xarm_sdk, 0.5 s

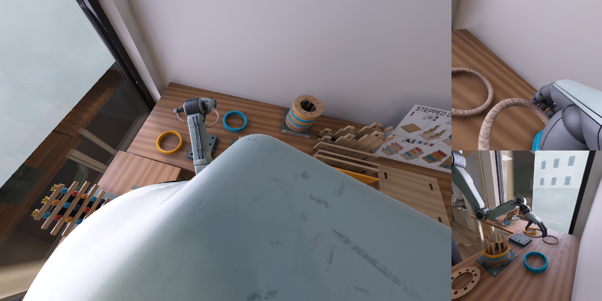R 465 -468 944, -1 -4 -100, 35 -93 3, 115, tips 19 -29 137, 27 136 142, 5 136 143, -16 133 142. Base. Head -57 64. Camera 64 -52 1672, 24 -37 -90, -84 -54 0
arm.set_servo_cartesian([465.4, -467.9, 944.4, 178.1, 1.1, 20.7])
arm.set_gripper_position(850)
arm.move_thumb(19.4, -29.2, 137.5)
arm.move_index(27.5, 136.3, 142.2)
arm.move_middle(5.3, 136.3, 143.3)
arm.move_ring(-15.7, 132.9, 141.7)
base.move(0.0, 0.0, 0.0)
head.move(-57.3, 64.1)

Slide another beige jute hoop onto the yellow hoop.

arm.set_servo_cartesian([354.5, -450.6, 987.7, 178.3, 2.4, 19.9])
arm.move_thumb(19.1, -30.2, 136.9)
arm.move_index(27.5, 134.2, 143.1)
arm.move_middle(5.3, 134.5, 144.2)
arm.move_ring(-15.8, 132.4, 141.7)
